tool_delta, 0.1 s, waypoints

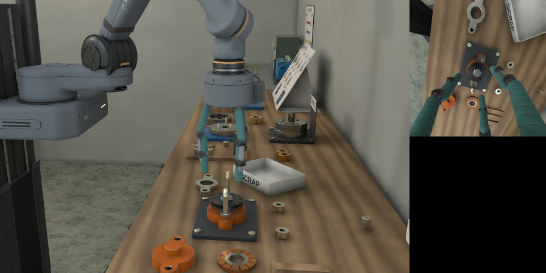R 48 324 887, 0 100 0, 58 0 81, 82. Base. Camera 1295, 0 28 96, 100 0 0

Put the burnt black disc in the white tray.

R501500499501500498500 B500500500
